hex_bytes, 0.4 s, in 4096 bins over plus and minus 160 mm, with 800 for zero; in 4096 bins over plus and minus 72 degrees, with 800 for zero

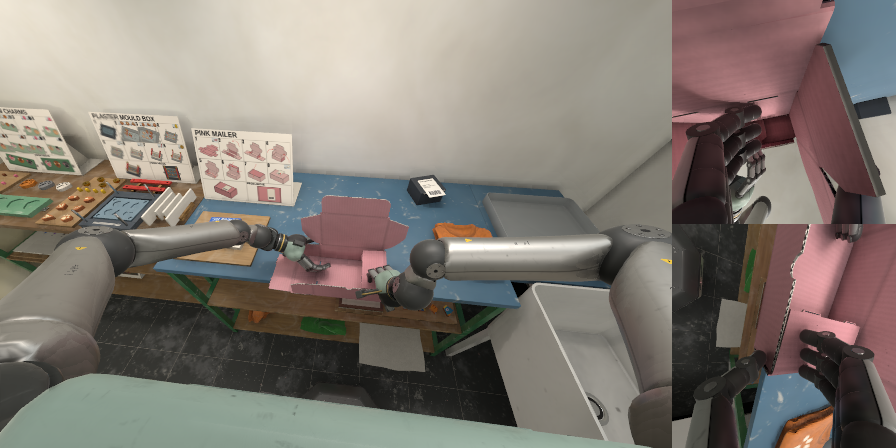R 133 637 303, -9 89 45, -23 -46 86, 38, tips 0 -29 145, 23 26 147, 0 26 146, -23 24 145. L -38 675 438, 87 49 0, 15 -26 95, 53, tips 0 36 145, 23 -34 147, 0 -34 146, -23 -34 147. Base. Head 6 49. Camera 1539, 0 75 66, 100 0 0

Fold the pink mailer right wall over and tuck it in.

7FF80480680080080084A8007A88008008337FE8008737F280089D7F98058058038008008009A3800800800800800800800800800800800800800800800800800
